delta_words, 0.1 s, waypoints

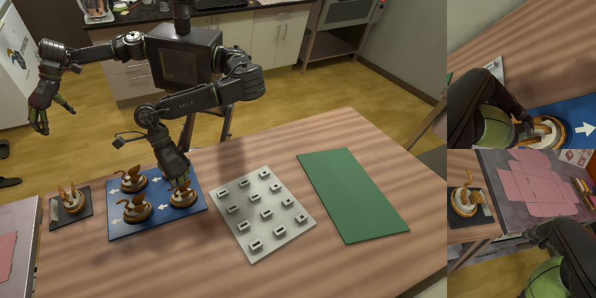R -553 531 615, 0 100 -1, -38 -1 -92, 96, tips 15 -12 123, 21 106 124, 4 106 125, -13 107 122, -28 104 102. L -145 607 414, 0 100 1, -63 0 77, 0, tips 14 -38 125, 17 -50 125, 6 -44 74, -9 -40 66, -22 -39 59. Base. Camera 728, 1 73 68, 100 -2 0

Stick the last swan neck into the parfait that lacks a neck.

R near 1 tipaway 0 L down 12 tipaway 0t500496499i500498500m500500500r500500500l500500500 B500501500
